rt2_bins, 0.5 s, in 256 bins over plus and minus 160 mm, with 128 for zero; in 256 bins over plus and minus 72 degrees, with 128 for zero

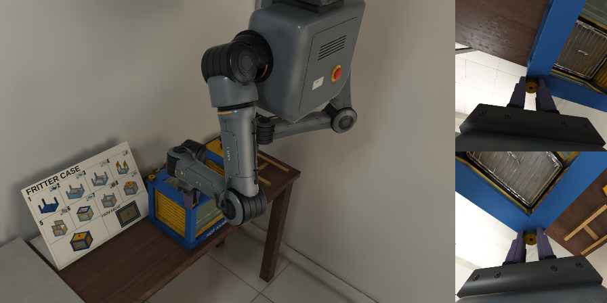R 209 -103 215, 0 0 -100, 76 -65 0, 25. L 209 177 215, 0 0 -100, 17 -99 0, 23. Base. Camera -546 985 1195, 50 -65 -57, -76 -65 7

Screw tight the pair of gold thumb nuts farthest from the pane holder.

0 128 128 128 128 129 71 147 128 128 129 128 128 71 162 128 128 128
